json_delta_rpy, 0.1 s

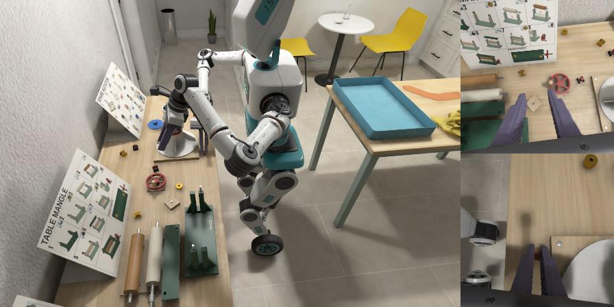R 349 27 808, 3 42 -91, 100 -7 0, 11. L 480 300 1110, 44 6 -90, 13 -99 0, 38. Base. Camera 269 1071 1791, -4 -72 -69, -100 5 1

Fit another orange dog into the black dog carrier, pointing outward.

{"right": {"position": {"x": 0.3, "y": -0.3, "z": 7.0}, "grip": 0.00}}
